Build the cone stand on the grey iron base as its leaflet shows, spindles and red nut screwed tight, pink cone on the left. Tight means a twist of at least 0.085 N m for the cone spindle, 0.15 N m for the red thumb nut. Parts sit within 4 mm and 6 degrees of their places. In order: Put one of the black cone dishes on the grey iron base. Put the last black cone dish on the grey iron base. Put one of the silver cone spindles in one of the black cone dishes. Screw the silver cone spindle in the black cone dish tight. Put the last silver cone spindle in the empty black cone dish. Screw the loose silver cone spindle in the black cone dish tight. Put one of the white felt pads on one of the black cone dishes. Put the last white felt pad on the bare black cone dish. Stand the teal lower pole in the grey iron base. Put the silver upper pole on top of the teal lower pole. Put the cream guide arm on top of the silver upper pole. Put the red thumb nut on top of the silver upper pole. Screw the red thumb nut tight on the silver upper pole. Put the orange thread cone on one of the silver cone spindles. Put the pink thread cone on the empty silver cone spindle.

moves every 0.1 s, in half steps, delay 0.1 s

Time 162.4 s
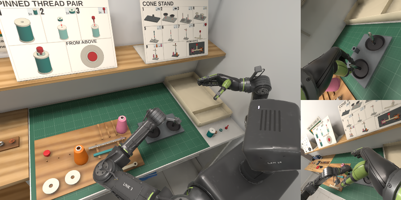C544 R587626402417542462458500591096t515488623i521606624m504606625r487607622l472604602e670675399 L536698400499600501492501400000t508463624i522445626m507455569r490458562l478459556e488673319

Lt494501499i505499499
Lt496502500i503497500
Lt501505500i498495500
Lt508507500i492493500
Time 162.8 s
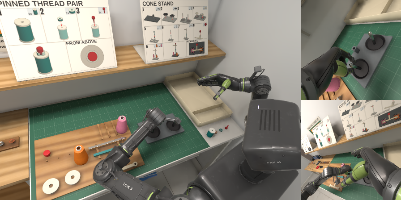C544 R586626402417542462458500591096t515488623i521606624m504606625r487607622l472604602e670675399 L536698400499600501492501400000t503464624i527443626m507455569r490458562l478459556e488673319

Lt512506500i489494500
Lt511502500i492498500
Lt506496499i496505499
Lt502489498i500511498
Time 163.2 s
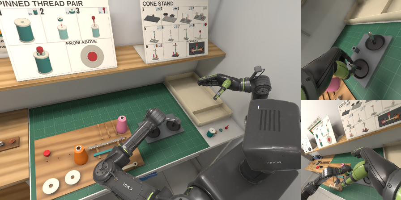C544 R586626402417542462458500591096t515488623i521606624m504606625r487607622l472604602e670675399 L536698400499600501492501400008t515470624i516438626m507455569r490458562l478459556e488673319

Lt501486497i502514497
Lt498489498i502513497
Lt498489497
Lt497489497i502512496
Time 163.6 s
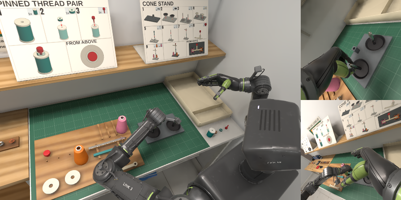C544 R586626402417542462458500591096t515488623i521606624m504606625r487607622l472604602e670675399 L536698400499600501492501400002t516466624i516442626m507455569r490458562l478459556e488673319

Lt498488496i504513495
Lt498487496
Lt498486497
Li502513496
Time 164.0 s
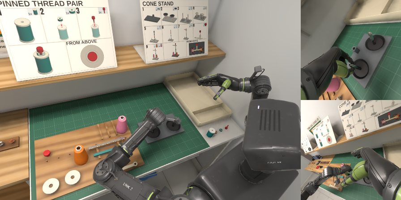C544 R586626402417542462458500591096t515488623i521606624m504606625r487607622l472604602e670675399 L536698400499600501492501400001t512465624i520443626m507455569r490458562l478459556e488673319

Lt501486497i501513496
Lt502486497i500513496
Lt497499500i502501500
Lt495501500i504499500
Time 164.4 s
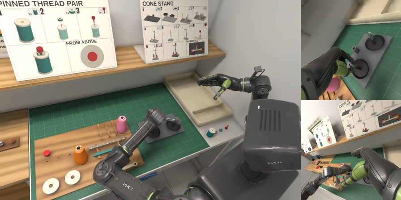C544 R586626402417542462458500591096t515488623i521606624m504606625r487607622l472604602e670675399 L536698400499600501492501400000t507463624i524445626m507455569r490458562l478459556e488673319

Lt495502500i504498500
Lt499504500i500496500
Lt506506500i495494500
Lt511506500i489494500
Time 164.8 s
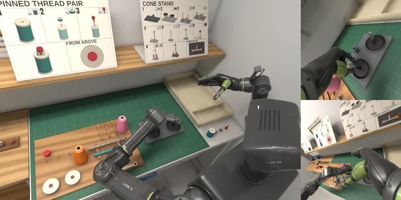C544 R586626402417542462458500591096t515488623i521606624m504606625r487607622l472604602e670675399 L536698400499600501492501400001t503465624i527442626m507455569r490458562l478459556e488673319

Lt512505500i490496500
Lt508499499i494502499
Lt504492498i499509498
Lt501486497i501514497
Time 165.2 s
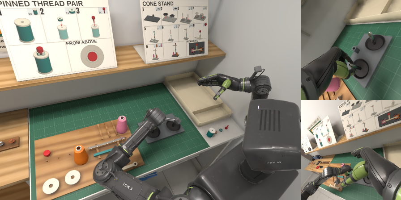C544 R586626402417542462458500591096t515488623i521606624m504606625r487607622l472604602e670675399 L536698400499600501492501400007t516469624i516439626m507455569r490458562l478459556e488673319

Lt498488497i502513497
Lt497489497
Lt497489497i502512496
Lt498488497i503513496
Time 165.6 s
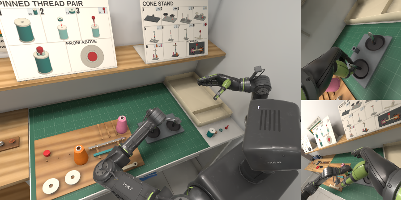C544 R587626402417542462458500591096t515488623i521606624m504606625r487607622l472604602e670675399 L536698400499600501492501400002t515466624i516442626m507455569r490458562l478459556e488673319

Lt498487497
Li503513496
Lt499486497i503513496
Lt500486497
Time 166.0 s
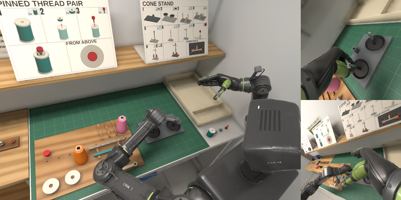C544 R586626402417542462458500591096t515488623i521606624m504606625r487607622l472604602e670675399 L536698400499600501492501400001t512465624i519443626m507455569r490458562l478459556e488673319

Lt501486497i501514495
Lt496497499i502502499
Lt495500500i503500500
Lt494501500i504498500
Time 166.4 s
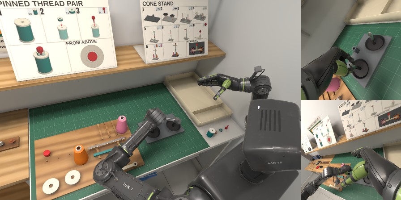C544 R587626402417542462458500591096t515488623i521606624m504606625r487607622l472604602e670675399 L536698400499600501492501400000t507463624i525445626m507455569r490458562l478459556e488673319

Lt498503500i502497500
Lt503505500i497495500
Lt509507500i491494500
Lt512505500i489495500
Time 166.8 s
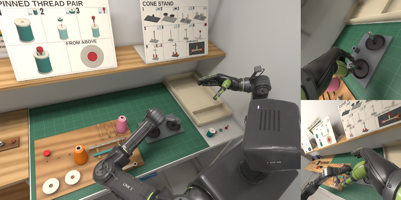C544 R586626402417542462458500591096t515488623i521606624m504606625r487607622l472604602e670675399 L536698400499600501492501400002t504466624i526442626m507455569r490458562l478459556e488673319

Lt509501499i492499499
Lt505495499i497506499
Lt502488497i501512497
Lt501486497i502514497
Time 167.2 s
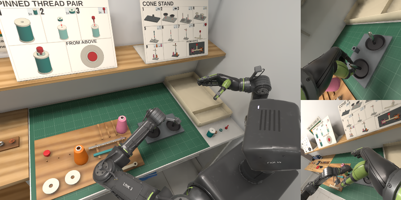C544 R586626402417542462458500591096t515488623i521606624m504606625r487607622l472604602e670675399 L536698400499600501492501400004t516467624i516440625m507455569r490458562l478459556e488673319

Lt498489497
Lt498489497i502512496
Lt498488497
Li503513496
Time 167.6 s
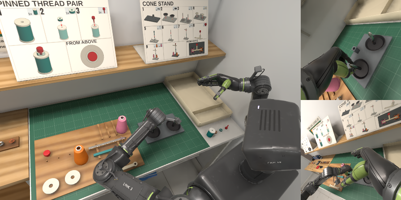C544 R587626402417542462458500591096t515488623i521606624m504606625r487607622l472604602e670675399 L536698400499600501492501400002t514466624i516442626m507455569r490458562l478459556e488673319

Lt498487497i504513496
Lt498486497i504513496
Lt499486497i503514496
Lt501486497
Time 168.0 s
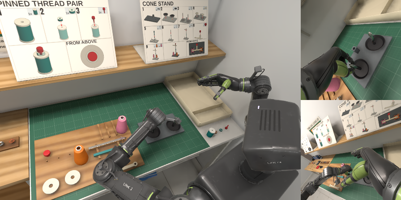C544 R586626402417542462458500591096t515488623i521606624m504606625r487607622l472604602e670675399 L536698400499600501492501400000t510464624i521443626m507455569r490458562l478459556e488673319

Li499513496
Lt497499500i503501500
Lt495501500i505498500
Lt496502499i504497499
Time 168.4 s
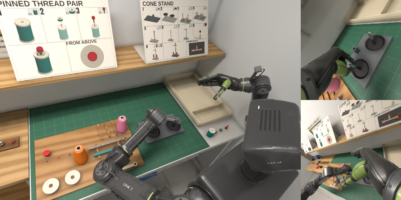C544 R587626402417542462458500591096t515488623i521606624m504606625r487607622l472604602e670675399 L536698400499600501492501400000t506463625i525445626m507455569r490458562l478459556e488673319

L499500497t501505499i499495499
Lt507507500i493494500
Lt511506500i489494500
Lt510503500i490498500
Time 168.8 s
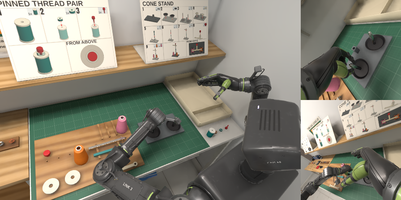C544 R586626402417542462458500591096t515488623i521606624m504606625r487607622l472604602e670675399 L536698400499600501492501400006t508468624i523439626m507455569r490458562l478459556e488673319

Lt507497499i495503499
Lt503491498i499510498
Lt501486497i502514497
Lt498488498i502513497
